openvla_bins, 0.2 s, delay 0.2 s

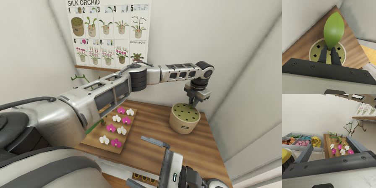R -9 202 293, -93 -23 29, 34 -83 43, 110. L 290 56 529, 15 74 65, 42 55 -73, 14. Base. Head 35 36. Camera 516, 0 -81 -59

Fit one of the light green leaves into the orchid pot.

128 128 128 128 128 128 255 128 134 132 128 128 128 0 128 128 128 128 128
